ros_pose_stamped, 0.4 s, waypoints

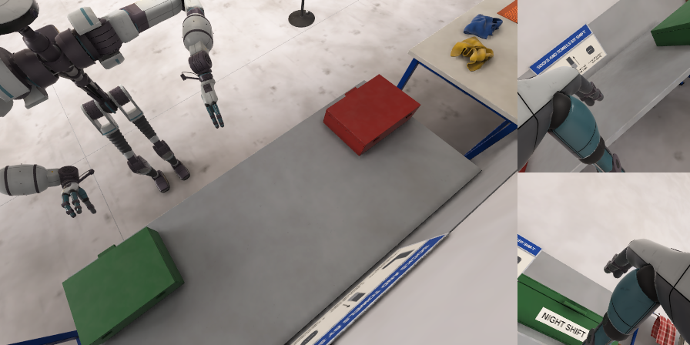R 539 -291 958, 93 1 -37, 37 0 93, 119, tips 21 -14 151, 30 128 154, 6 131 154. L 515 444 1027, 30 -7 -95, -92 25 -31, 119, tips 21 14 152, 30 -128 154, 6 -129 155. Base. Camera 1299 234 1988, -38 19 -90, 58 81 -7
right_pose: {position: {x: 0.5390, y: -0.2909, z: 0.9576}, orientation: {x: 0.583, y: 0.588, z: 0.397, w: 0.396}}
right_gripper: {position: 0.1190}
right_thumb: {thumb_x: 0.0214, thumb_y: -0.0139, thumb_z: 0.1514}
right_index: {index_x: 0.0299, index_y: 0.1282, index_z: 0.1541}
right_middle: {middle_x: 0.0056, middle_y: 0.1306, middle_z: 0.1543}
left_pose: {position: {x: 0.5148, y: 0.4436, z: 1.0271}, orientation: {x: -0.600, y: 0.784, z: -0.122, w: 0.099}}
left_gripper: {position: 0.1190}
left_thumb: {thumb_x: 0.0209, thumb_y: 0.0137, thumb_z: 0.1518}
left_index: {index_x: 0.0299, index_y: -0.1275, index_z: 0.1543}
left_middle: {middle_x: 0.0055, middle_y: -0.1295, middle_z: 0.1549}
base: {forward: 0.0000, left: 0.0000, turn_left: 0.000}

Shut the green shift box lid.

right_pose: {position: {x: 0.5431, y: -0.2909, z: 0.9552}, orientation: {x: 0.584, y: 0.589, z: 0.396, w: 0.394}}
right_thumb: {thumb_x: 0.0215, thumb_y: -0.0140, thumb_z: 0.1514}
right_index: {index_x: 0.0299, index_y: 0.1295, index_z: 0.1536}
right_middle: {middle_x: 0.0057, middle_y: 0.1307, middle_z: 0.1541}
left_pose: {position: {x: 0.5191, y: 0.4435, z: 1.0247}, orientation: {x: -0.600, y: 0.785, z: -0.120, w: 0.097}}
left_thumb: {thumb_x: 0.0210, thumb_y: 0.0137, thumb_z: 0.1519}
left_index: {index_x: 0.0299, index_y: -0.1292, index_z: 0.1540}
left_middle: {middle_x: 0.0056, middle_y: -0.1297, middle_z: 0.1549}
base: {forward: 0.0032, left: 0.0000, turn_left: 0.000}
